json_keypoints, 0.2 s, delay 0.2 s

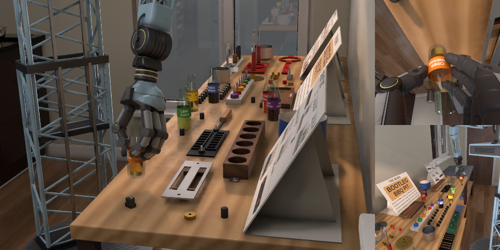R 734 -130 73, 19 -34 -92, 91 41 4, 38, tips 0 -27 174, 30 22 176, 0 34 179, -30 19 175. Base. Camera 1930 -724 546, -81 51 -30, 54 84 -3
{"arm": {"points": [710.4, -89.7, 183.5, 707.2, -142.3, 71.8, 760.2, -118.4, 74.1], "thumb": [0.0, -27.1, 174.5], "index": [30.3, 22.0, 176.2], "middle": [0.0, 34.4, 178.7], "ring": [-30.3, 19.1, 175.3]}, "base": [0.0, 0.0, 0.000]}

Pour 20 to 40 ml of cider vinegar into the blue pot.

{"arm": {"points": [716.4, -52.0, 221.0, 719.4, -100.0, 109.0, 758.2, -82.9, 110.8], "thumb": [0.0, 10.4, 157.0], "index": [30.3, 3.1, 169.0], "middle": [0.0, -1.3, 166.6], "ring": [-30.3, 8.5, 172.0]}}
